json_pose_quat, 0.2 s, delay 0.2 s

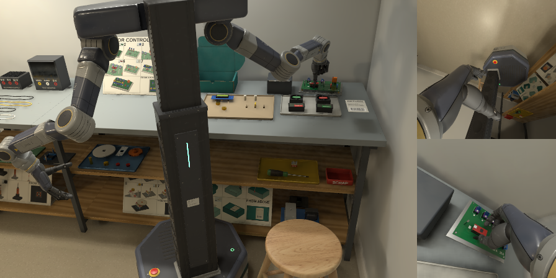R 266 -768 861, 0 -1 -100, 79 -61 1, 14, tips 16 26 125, 15 67 126, 6 43 74, -10 40 66, -21 39 59. L 25 425 748, 26 -89 -38, 48 -23 85, 96, tips 15 12 123, 21 -106 124, 4 -106 125, -13 -107 122, -28 -104 102. Base. Camera -1228 220 1545, 83 -24 -50, -30 -95 -6
{"right": {"position": [0.266, -0.768, 0.861], "rotation": [0.004, 0.896, 0.443, -0.001], "gripper": 0.014, "thumb": [0.016, 0.026, 0.125], "index": [0.015, 0.067, 0.126], "middle": [0.006, 0.043, 0.074], "ring": [-0.010, 0.040, 0.066], "little": [-0.021, 0.039, 0.059]}, "left": {"position": [0.025, 0.425, 0.748], "rotation": [0.555, 0.783, 0.281, -0.033], "gripper": 0.096, "thumb": [0.015, 0.012, 0.123], "index": [0.021, -0.106, 0.124], "middle": [0.004, -0.106, 0.125], "ring": [-0.013, -0.107, 0.122], "little": [-0.028, -0.104, 0.102]}, "base": [0.000, 0.000, 0.000]}

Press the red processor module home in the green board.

{"right": {"position": [0.269, -0.765, 0.860], "rotation": [0.003, 0.896, 0.443, -0.001], "gripper": 0.009, "thumb": [0.015, 0.032, 0.125], "index": [0.015, 0.061, 0.126], "little": [-0.021, 0.040, 0.059]}, "base": [0.000, 0.000, 0.001]}
